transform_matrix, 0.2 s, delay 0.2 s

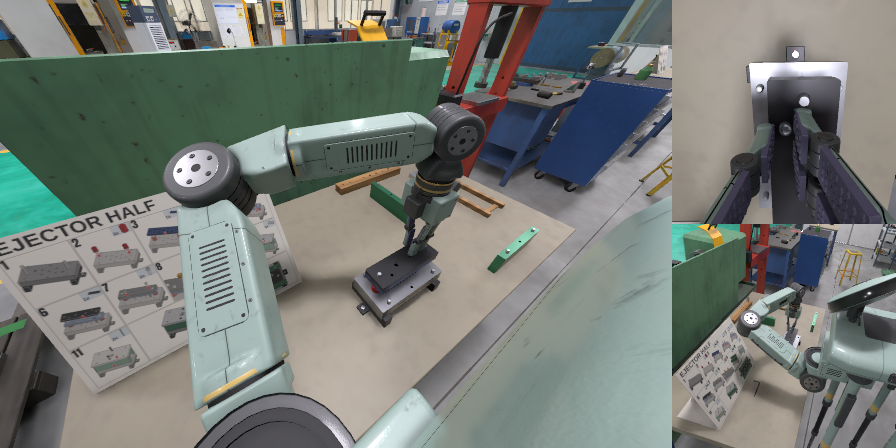R 409 -388 131, 0 0 -100, -100 4 0, 15. Base. Camera 225 -48 504, 61 -42 -67, -57 -82 0
matrix: -0.040 -0.999 0.000 0.409 -0.999 0.040 0.002 -0.388 -0.002 0.000 -1.000 0.131; gripper: 0.015
base: 0.000 0.000 0.000

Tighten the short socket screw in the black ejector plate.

matrix: -0.162 -0.987 0.001 0.409 -0.987 0.162 0.002 -0.389 -0.002 -0.001 -1.000 0.132; gripper: 0.009
